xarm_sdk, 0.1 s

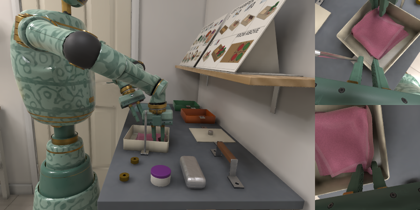R 494 -226 34, 8 0 -100, 100 -1 8, 19. L 403 -88 82, 47 -29 -84, -83 -48 -30, 19. Base. Camera 511 -920 335, -4 97 -22, 100 5 4
right.set_servo_cartesian([493.8, -226.0, 34.4, 175.6, 0.1, 89.4])
right.set_gripper_position(144)
left.set_servo_cartesian([403.3, -88.5, 81.9, -160.3, -27.5, -69.2])
left.set_gripper_position(147)
base.move(0.0, 0.0, 0.0)

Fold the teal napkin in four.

right.set_servo_cartesian([498.8, -224.9, 44.9, 175.6, 0.1, 89.4])
left.set_servo_cartesian([395.3, -41.5, 94.2, -160.5, -27.2, -69.1])
